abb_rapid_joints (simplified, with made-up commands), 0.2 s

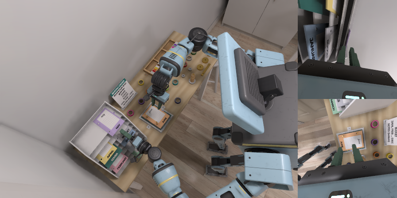R joints 126 24 -94 91 -82 75 2, 545 -41 214, 11 23 -97, 91 -42 0, 30. L joints 87 43 -75 97 152 26 8, 696 141 218, 90 -43 1, 0 2 100, 13. Torso joints 412. Base. Camera 417 404 1224, 16 -42 -89, -98 -18 -9
T_ROB_R: MoveAbsJ [125.6,24.0,-94.5,91.2,-81.8,74.5,1.9], v10, fine, tool0;
T_ROB_R: g_MoveTo 30.0;
T_ROB_L: MoveAbsJ [86.9,42.5,-74.8,96.8,152.5,26.3,7.5], v10, fine, tool0;
T_ROB_L: g_MoveTo 13.1;
Set_torso [412.3];
Set_base [0.0,0.0,0.0];

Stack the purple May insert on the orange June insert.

T_ROB_L: MoveAbsJ [87.3,42.0,-74.8,95.6,152.6,25.8,7.5], v30, fine, tool0;
Set_base [-0.1,0.2,0.0];
